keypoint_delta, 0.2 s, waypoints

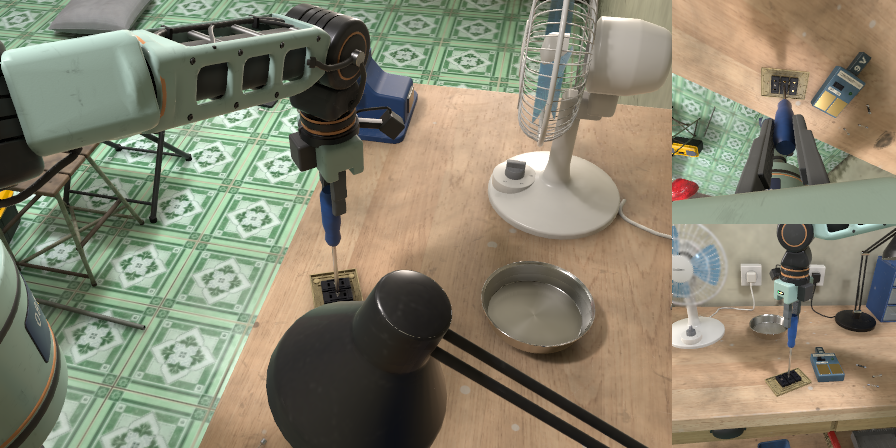R -33 590 645, 0 100 0, 41 0 -91, 19. Camera 775, -4 69 72, 100 5 0

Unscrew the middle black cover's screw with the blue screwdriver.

R500495499514499484486499515
